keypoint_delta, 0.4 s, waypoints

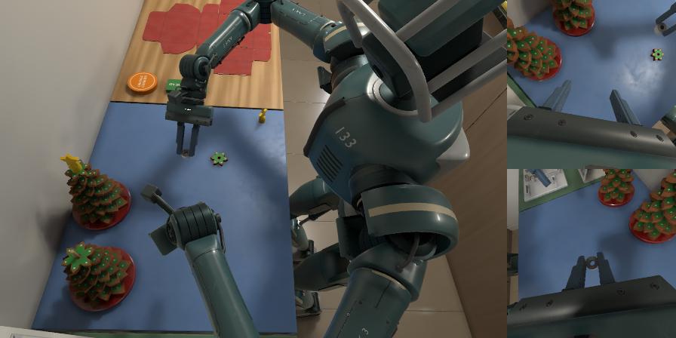R -132 687 500, -11 71 -70, -99 -1 15, 22. L -124 656 271, -30 89 35, 78 2 63, 72. Base. Camera 829, 5 84 55, 100 -6 0

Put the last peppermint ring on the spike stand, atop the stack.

R451457374440497504458497523 L574587527475485520483486511 B500500500
